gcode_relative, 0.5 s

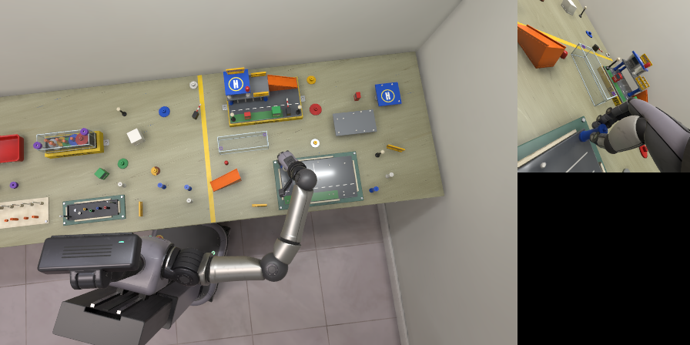R 494 -387 65, 2 1 -100, 74 68 2, 5, tips 13 29 105, 21 45 106, 5 49 105, -8 35 47. Base. Camera 245 -358 1319, 16 4 -99, 23 -97 0

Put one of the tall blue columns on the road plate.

G91 G1 X0.0 Y0.1 Z4.1 A0.0 B0.0 C0.0 S10.3
M100 (thumb) -1.9 -15.7 4.3
M100 (index) 2.5 9.7 2.2
M100 (middle) -0.3 9.9 2.9
